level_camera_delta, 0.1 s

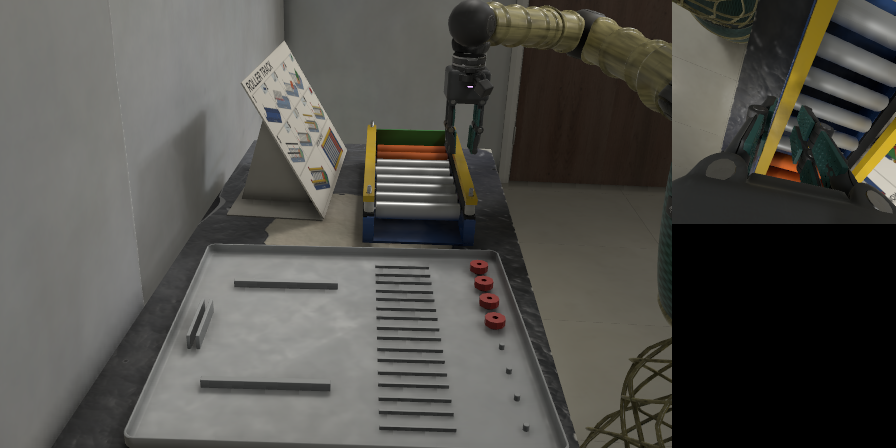R 255 446 1395, 0 100 0, -100 0 0, 30. Base. Camera 1335, 0 41 91, 100 -1 0

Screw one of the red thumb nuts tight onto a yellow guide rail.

R498489458500477500500 B500500500
